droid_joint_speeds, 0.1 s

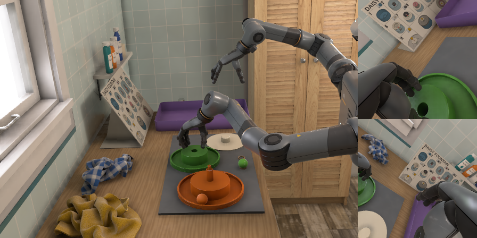R joints 51 96 -26 103 -91 74 -153, 542 -263 275, 3 -3 -100, 100 -1 3, 96, tips 17 -13 122, 29 106 123, 6 107 125, -18 107 121. L joints 74 23 -65 80 47 -72 53, 665 -50 81, -1 0 -100, -95 32 1, 50, tips 16 -13 124, 27 -81 125, 6 -80 125, -15 -79 121. Torso joints 593. Camera 437 1360 776, 18 -91 -38, -98 -17 -7

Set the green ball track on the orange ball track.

[0.00, 0.00, 0.00, 0.00, 0.00, 0.00, 0.00, 0.00, 0.000, 0.000, 0.000, 0.000, 0.000, 0.000, 0.000, 0.000, 0.000, 0.000, 0.000, 0.000, 0.00, 0.00, 0.00, 0.00, 0.00, 0.00, 0.00, 0.00, 0.000, 0.157, -0.058, 0.012, -0.143, -0.063, 0.000, -0.155, -0.045, -0.015, -0.138, -0.030, 0.000]
